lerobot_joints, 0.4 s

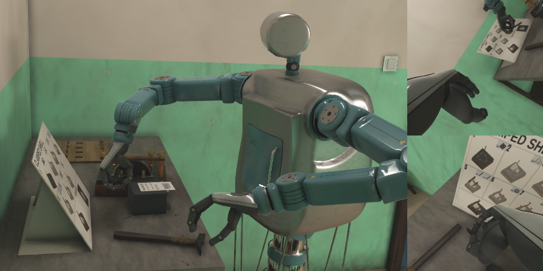R joints 84 49 -89 102 76 -65 77, 487 -171 973, -33 41 -85, 88 -19 -44, 0, tips 18 36 106, 21 54 108, 5 40 64. L joints 35 89 -61 140 -15 -29 73, 420 262 1020, 56 -5 -83, -67 56 -49, 37, tips 15 -21 124, 21 -73 125, 4 -74 125. Torso joints 355. Base. Camera 886 1232 1535, -41 -88 -26, -91 41 6
{"right_j1.pos": 84.4, "right_j2.pos": 49.1, "right_j3.pos": -89.4, "right_j4.pos": 102.3, "right_j5.pos": 75.9, "right_j6.pos": -65.1, "right_j7.pos": 77.4, "right_grip.pos": 0, "right_thumb_x.pos": 17.7, "right_thumb_y.pos": 36.3, "right_thumb_z.pos": 106.2, "right_index_x.pos": 21.5, "right_index_y.pos": 54.0, "right_index_z.pos": 108.2, "right_middle_x.pos": 5.5, "right_middle_y.pos": 40.4, "right_middle_z.pos": 63.6, "left_j1.pos": 35.1, "left_j2.pos": 89.2, "left_j3.pos": -61.3, "left_j4.pos": 140.3, "left_j5.pos": -15.1, "left_j6.pos": -29.5, "left_j7.pos": 73.4, "left_grip.pos": 39, "left_thumb_x.pos": 15.3, "left_thumb_y.pos": -21.2, "left_thumb_z.pos": 124.1, "left_index_x.pos": 20.8, "left_index_y.pos": -72.8, "left_index_z.pos": 125.3, "left_middle_x.pos": 4.3, "left_middle_y.pos": -73.9, "left_middle_z.pos": 125.1, "t1.pos": 354.9, "forward.pos": 0.0, "left.pos": 0.0, "turn_left.pos": 0.0}

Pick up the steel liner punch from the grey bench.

{"right_j1.pos": 84.3, "right_j2.pos": 40.0, "right_j3.pos": -85.6, "right_j4.pos": 93.6, "right_j5.pos": 93.2, "right_j6.pos": -67.7, "right_j7.pos": 79.1, "right_grip.pos": 0, "right_thumb_x.pos": 18.8, "right_thumb_y.pos": 46.3, "right_thumb_z.pos": 100.7, "right_index_x.pos": 20.9, "right_index_y.pos": 44.4, "right_index_z.pos": 102.1, "right_middle_x.pos": 5.0, "right_middle_y.pos": 40.7, "right_middle_z.pos": 64.3, "left_j1.pos": 28.5, "left_j2.pos": 83.1, "left_j3.pos": -61.1, "left_j4.pos": 137.3, "left_j5.pos": -55.5, "left_j6.pos": -29.2, "left_j7.pos": 98.4, "left_grip.pos": 30, "left_thumb_x.pos": 15.4, "left_thumb_y.pos": -24.2, "left_thumb_z.pos": 123.9, "left_index_x.pos": 20.8, "left_index_y.pos": -69.8, "left_index_z.pos": 125.0, "left_middle_x.pos": 4.3, "left_middle_y.pos": -71.4, "left_middle_z.pos": 124.9, "t1.pos": 355.0, "forward.pos": 0.0, "left.pos": -0.2, "turn_left.pos": 0.0}
